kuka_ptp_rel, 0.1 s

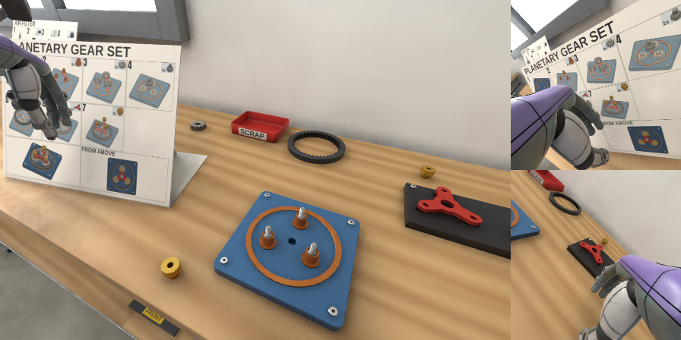R joints 122 82 -67 137 80 -75 41, 437 -237 92, 1 0 -100, 96 28 1, 56, tips 15 11 124, 24 82 125, 6 82 126, -10 40 66. L joints 146 99 -72 124 73 -107 58, 370 474 173, -1 0 -100, -71 -71 0, 28, tips 15 -25 125, 24 -68 126, 6 -68 125, -10 -40 66. Torso joints 278. Base. Head 26 36. Camera 203 38 335, 72 35 -59, 44 -90 0

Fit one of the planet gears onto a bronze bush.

R: PTP_REL {A1 -0.84, A2 4.75, A3 0.28, A4 -0.64, A5 2.06, A6 2.20, A7 -4.23}
R: GRIP(55.3)
L: GRIP(27.5)
